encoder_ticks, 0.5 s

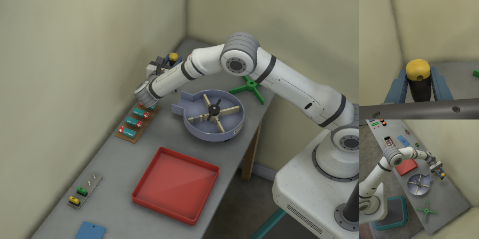R joints -29 56 80 -81 88 137, 705 106 179, 40 -91 -13, -92 -40 -1, 33. Torso joints 487. Base. Camera -208 954 1268, 48 -46 -75, -69 -72 0
1719,2687,2960,1127,3049,3607,33,487,0,0,2048

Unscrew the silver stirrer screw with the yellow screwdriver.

1735,2617,2960,1330,2892,3491,0,486,0,0,2048
